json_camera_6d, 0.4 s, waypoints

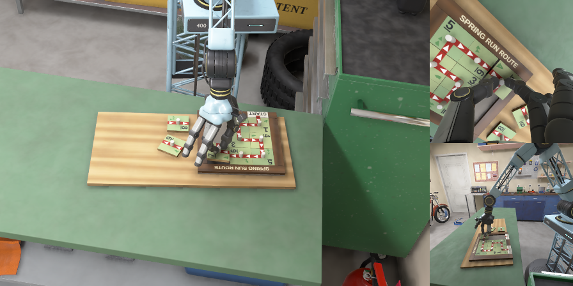R 15 7 1705, -1 83 55, -76 35 -54, 9, tips 0 -17 176, 30 109 169, 0 16 178, -30 109 169. Base. Camera 1320, 7 -68 -73
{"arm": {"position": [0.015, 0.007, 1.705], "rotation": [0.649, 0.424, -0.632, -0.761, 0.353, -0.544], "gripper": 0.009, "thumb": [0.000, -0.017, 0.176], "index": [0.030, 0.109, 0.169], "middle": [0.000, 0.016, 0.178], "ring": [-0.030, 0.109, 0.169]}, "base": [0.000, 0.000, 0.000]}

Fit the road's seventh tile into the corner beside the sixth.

{"arm": {"position": [0.015, 0.008, 1.707], "rotation": [0.654, 0.426, -0.626, -0.757, 0.366, -0.541], "gripper": 0.000, "thumb": [0.000, -0.014, 0.175], "index": [0.030, 0.110, 0.168], "middle": [0.000, 0.011, 0.176], "ring": [-0.030, 0.110, 0.168]}, "base": [0.000, 0.000, 0.000]}
